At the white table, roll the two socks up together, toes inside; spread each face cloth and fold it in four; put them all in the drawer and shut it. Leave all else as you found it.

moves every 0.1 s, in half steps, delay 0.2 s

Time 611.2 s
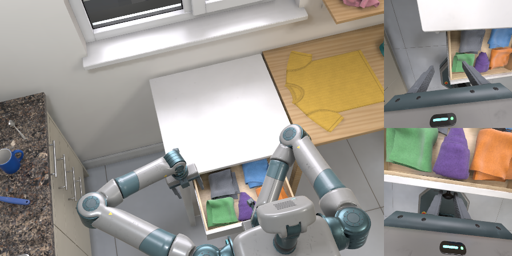C558 R530960399497599514598500522034e572874462 L464921432515599497594487531091e386842384

R489498557522502503500e493484503
R489498557522500503500e497486503
R489498557520500504500e499482504
R490498555518500504500
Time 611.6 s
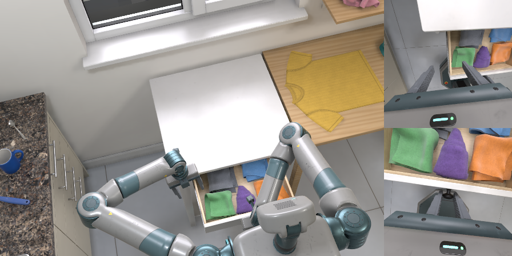C558 R528960408494597524598500522034e571871463 L464921432515599497594487531091e386842384

R490498555518500504500
R490498555518500504500
R490498555518502504500
R490498555518502504500e500486502
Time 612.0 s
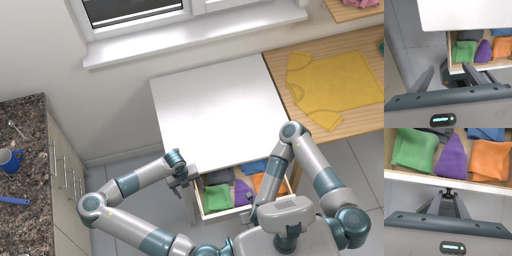C558 R526960416492594532598500522034e571868463 L464921432515599497594487531091e386842384

R492498556518502504500
R492498556518500504500
R492498554516500504500
R492498554516500504500
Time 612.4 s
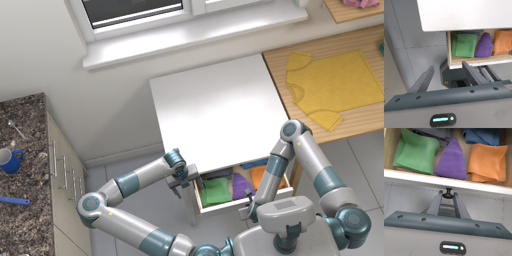C558 R525960425491591540598500522034e572866464 L464921432515599497594487531091e386842384

R490498553514502503500e503488503
R493498548514502503500e500488502
R495498540512502501500
R497498530
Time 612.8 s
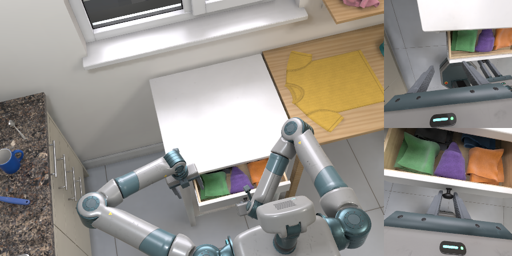C558 R523960433489588547598501522034e573865465 L464921432515599497594487531091e386842384

R499498520
R501498513506500501500
hold
R503498505504500501500
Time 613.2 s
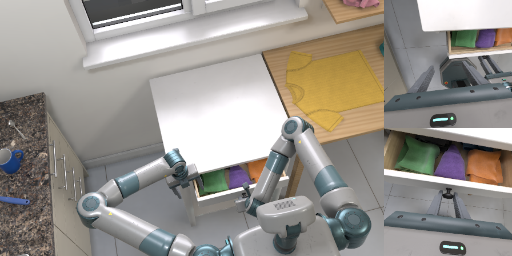C558 R522959438489586550598500522034e573863465 L464921432515599497594487531091e386842384

hold
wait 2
R503500505
R502500509
R501498515504500501500
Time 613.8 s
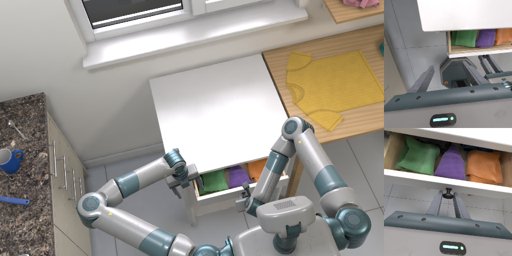C558 R521959439488585551598500522034e573863465 L464921432515599497594487531091e386842384

R499498522506500501500
R497498532510500502500
R495498540512502503500
R494498544512502501500e498494500
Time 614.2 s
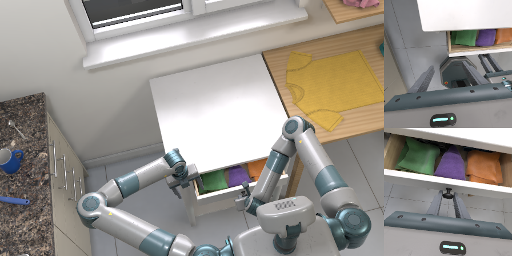C558 R521959441488585552598500522034e574863465 L464921432515599497594487531091e386842384

R494498544512502501500e498490502
R494498544512502501500e496494499
R494498544514500503500e496494499
R494498544512500503500
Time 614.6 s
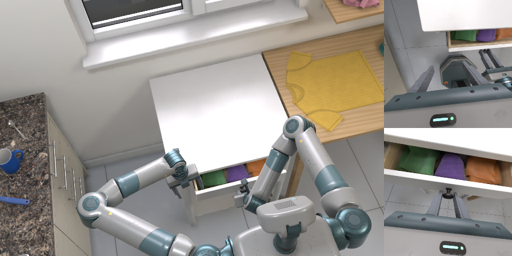C558 R520959447487582556598500522034e575862465 L464921432515599497594487531091e386842384

R494498546512500503500
R494500546512500503500
R494500544512502503500
R494500544512502503500
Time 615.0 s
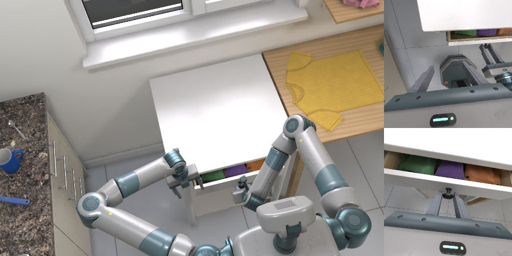C558 R518959454486578560598500522034e575861466 L464921432515599497594487531091e386842384

R494500544510502502500e498496500
R494500544510502502500
R494500546510502500500
R494500544508500500500
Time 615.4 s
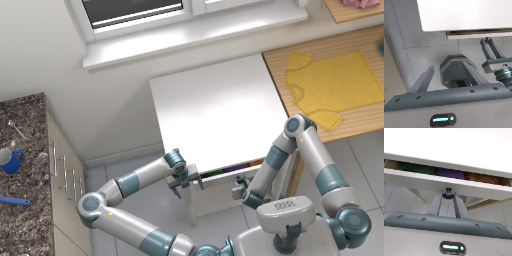C558 R517959460485575564598500522034e576860466 L464921432515599497594487531091e386842384

R494500544508500502500
R494500544
R494500544506500501500
R494500544e502494500
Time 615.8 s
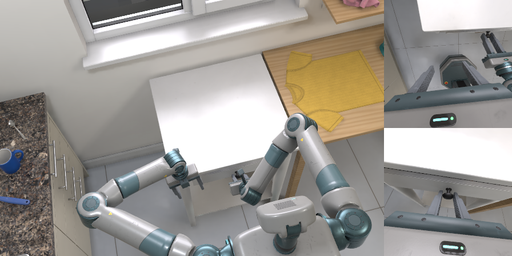C558 R515959467485573567598500522034e576859466 L464921432515599497594487531091e386842384

R495500542e498492500
R496500536504502501500
R497500530
R499500520
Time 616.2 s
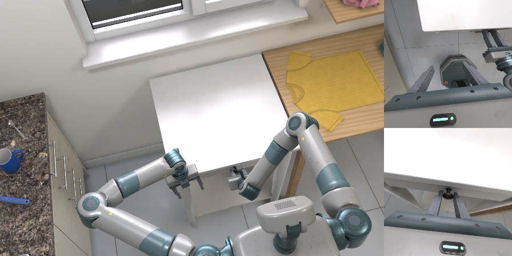C558 R514959473484572568598500522034e577858467 L464921432515599497594487531091e386842384

R501500513
hold
hold
hold
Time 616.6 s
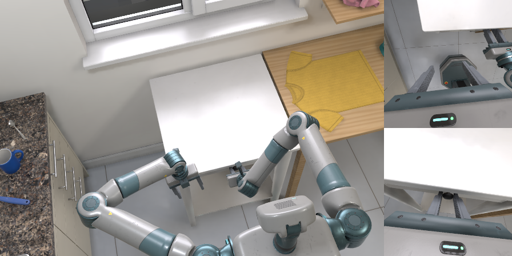C558 R513959476484571569598500522034e578857467 L464921432515599497594487531091e386842383

R503500505502500500540
R503500505502500500540
R502500502500500500534
hold
hold
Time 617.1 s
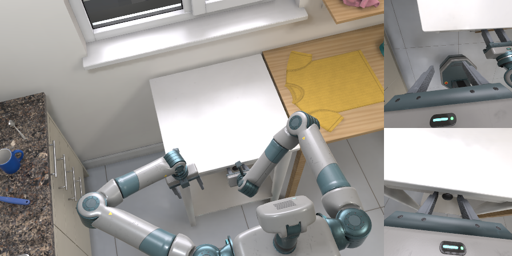C558 R513959477484571569598500522074e578857467 L464921432515599497594487531091e386842384

hold
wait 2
R501494494
R503488486
R506476473
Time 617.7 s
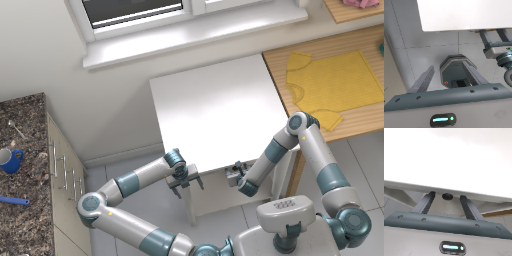C558 R513959477485571569598500522080e578857467 L464921432515599497594487531091e386842383

R509464461e496482501
R516450446498500500500e494472501
R525440436494500499500e500462502
R540434431488500497500e517450506
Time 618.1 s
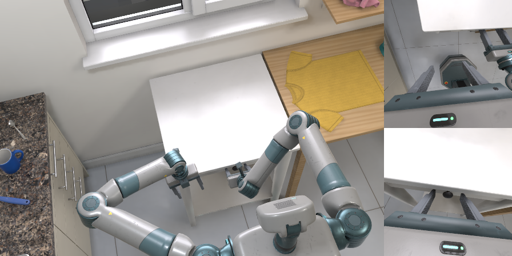C558 R514957474485571569598500522080e578856467 L464921432515599497594487531091e386842383

R554434434482500496500e535444510
R566434443480502496500e551436510
R575438449479502495500
R581438459477502495500
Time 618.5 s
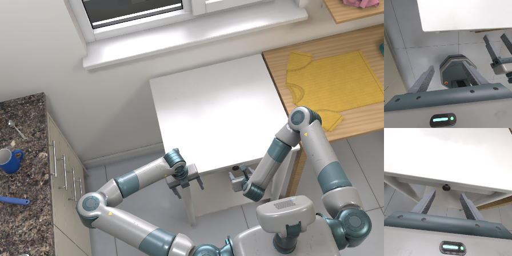C558 R519947464485574565598500522080e579849468 L464921432515599497594486531091e386842383

R586440466473500494500e600424502
R590442473473500494500e615416499
R593444478473500494500e621416490
R597448487473500494500e633420481
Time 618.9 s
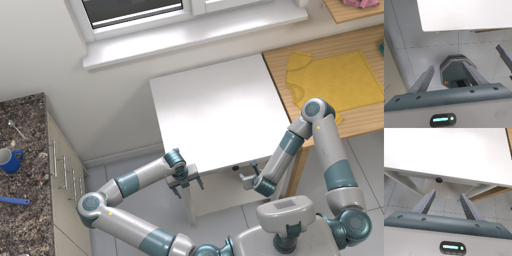C558 R531937456488582555598500521080e592838469 L464921432515599497594486531091e386842383

R596452493475500492500e637426476
R586460499477500495500e628438469
R572468500480500496500e608452469
R553476502e578466474
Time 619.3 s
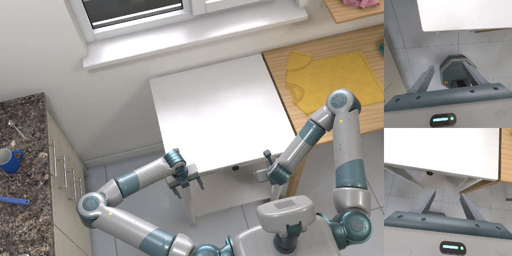C558 R546928454490590543598500522080e612825467 L464921432515599497594486531091e386842383

R536484502492500498500
hold
R510496500
hold
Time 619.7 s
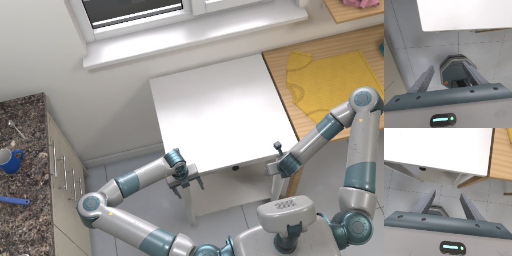C558 R556924454492593535598500522080e627818462 L464921432515599497594487531091e386842383

hold
hold
hold
hold
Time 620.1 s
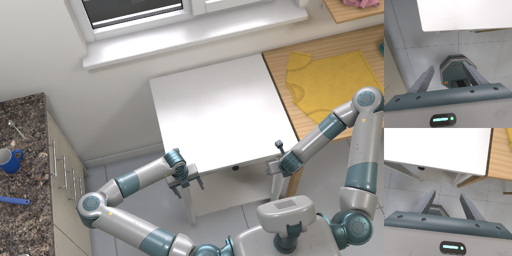C558 R557923454492594534598500522080e629817462 L464921432515599497594487531091e386842383

hold
hold
hold
hold
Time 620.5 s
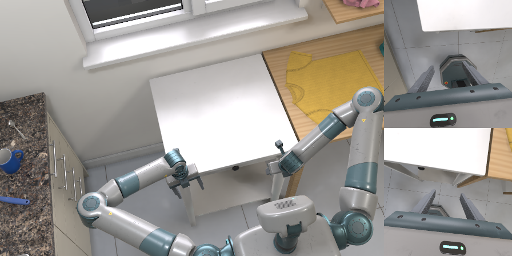C558 R557923454492594534598500522080e629817462 L464921432515599497594487531091e386842383

hold
hold
hold
hold
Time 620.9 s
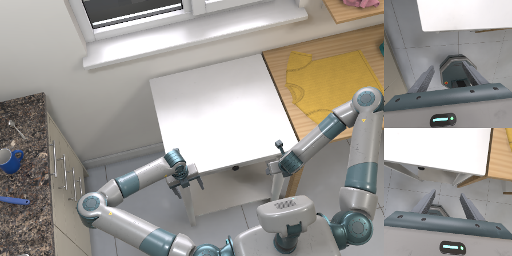C558 R557923454492594534598500522080e629817462 L464921432515599497594487531091e386842383

done
